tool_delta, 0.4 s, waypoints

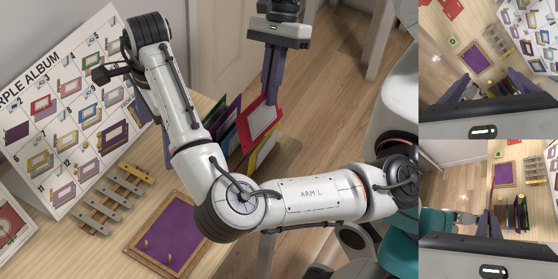R 128 896 845, -12 82 -56, -74 29 60, 5. L -96 851 696, 0 100 0, -45 0 89, 114. Base. Camera 1915, 0 77 63, 100 0 0

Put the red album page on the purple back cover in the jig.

R512490511524504525495 L500500500500500500500 B500500500
